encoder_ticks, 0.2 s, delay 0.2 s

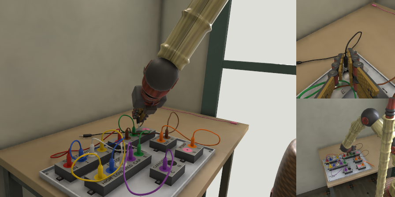R joints -39 22 24 105 -84 48 -38, 617 208 88, 66 -42 -62, -53 -85 1, 9. Torso joints 140. Camera 107 736 316, 65 -73 -22, -74 -67 6
1607,2302,2316,3242,1089,2597,1615,9,140

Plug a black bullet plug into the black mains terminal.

1601,2310,2332,3242,1073,2597,1646,0,140
